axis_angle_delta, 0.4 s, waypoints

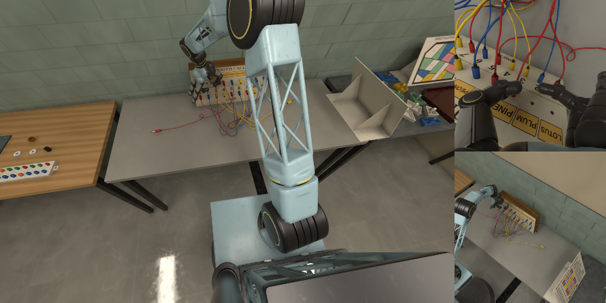R 825 168 173, 21 -23 -95, -27 92 -28, 28, tips 0 -27 158, 30 125 157, 0 24 160, -30 122 159. Base. Camera 8 193 782, 52 -8 -85, -14 -99 0

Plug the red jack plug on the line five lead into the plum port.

position: -3.8 10.2 -3.9; rotation: 0.16 0.16 0.97 28.0; gripper: 2.7; thumb: 0.0 0.1 0.0; index: 0.0 -0.1 0.0; middle: 0.0 0.0 0.0; ring: 0.0 0.2 -0.1
base: 0.0 0.0 0.0
